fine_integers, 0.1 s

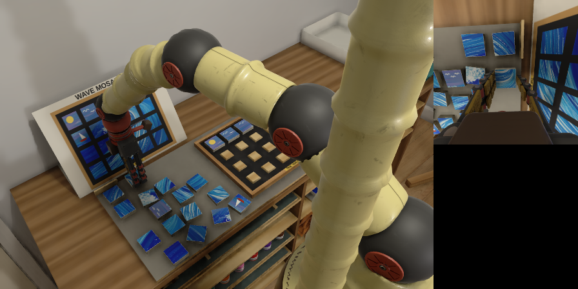R 668 371 56, 0 -1 -100, 95 32 0, 50. Base. Camera -160 341 940, 68 -20 -70, -33 -94 -5
66818,37078,5643,18325,25460,-90,5027,0,0,0

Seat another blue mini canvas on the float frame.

66940,35453,7933,18337,25473,-144,4557,3,-13,1
